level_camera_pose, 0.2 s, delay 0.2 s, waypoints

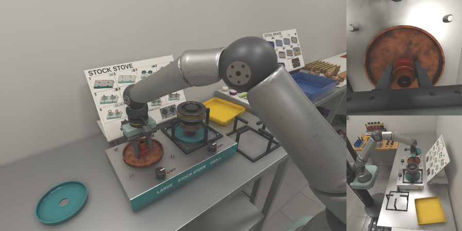R -127 473 546, 0 100 -1, -84 0 -54, 41. Camera 569, -1 51 86, 100 2 0
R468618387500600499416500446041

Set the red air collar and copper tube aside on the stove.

R468608387500600500416500446031
